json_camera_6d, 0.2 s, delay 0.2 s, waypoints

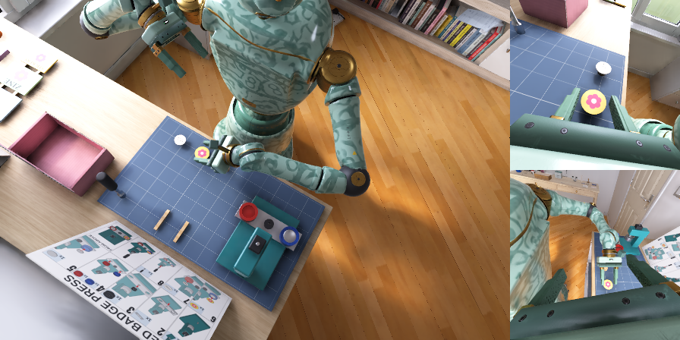R -164 -283 818, 66 68 31, -36 65 -67, 110. L -168 -58 1007, -77 -11 63, 40 -85 34, 54. Base. Camera 1815, 8 -35 -93
{"right": {"position": [-0.164, -0.283, 0.818], "rotation": [0.658, -0.326, -0.678, -0.362, 0.652, -0.666], "gripper": 0.110}, "left": {"position": [-0.168, -0.058, 1.007], "rotation": [-0.496, -0.515, -0.699, 0.403, -0.850, 0.341], "gripper": 0.054}, "base": [0.000, 0.000, 0.000]}

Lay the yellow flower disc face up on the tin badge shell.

{"right": {"position": [-0.164, -0.282, 0.818], "rotation": [0.659, -0.327, -0.678, -0.362, 0.652, -0.666], "gripper": 0.110}, "left": {"position": [-0.170, -0.057, 1.013], "rotation": [-0.495, -0.514, -0.700, 0.388, -0.852, 0.351], "gripper": 0.054}, "base": [0.000, 0.000, -0.001]}
